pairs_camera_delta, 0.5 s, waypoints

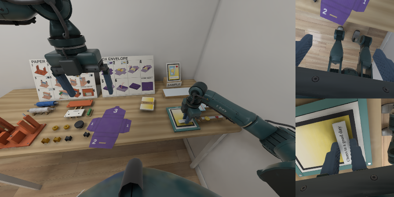R 220 122 568, 0 76 65, 11 64 -76, 19. L -182 -23 319, 0 77 64, 99 -7 9, 110. Base. Camera 501, 0 -77 -64

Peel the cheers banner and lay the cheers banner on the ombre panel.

R: position x=-1 y=+14 z=+10 rotation rx=+0.0 ry=+0.0 rz=-0.1 grip=-6 | L: position x=+0 y=+0 z=+0 | base forward=+0 left=+0 turn_left=+0.0
